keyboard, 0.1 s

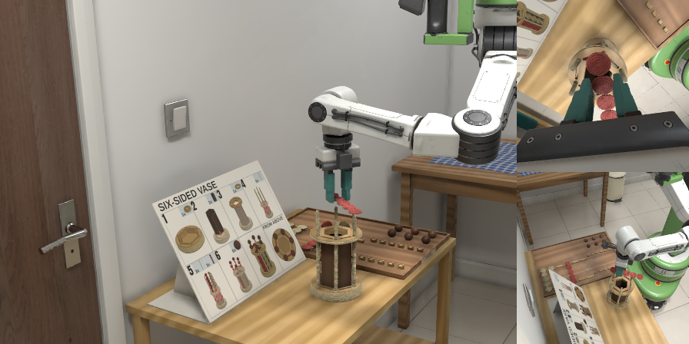R 172 535 1603, 0 100 1, 95 0 32, 31. Base. Camera 774, -1 28 96, 100 3 0

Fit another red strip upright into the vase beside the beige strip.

> f3 s7 q1 x2
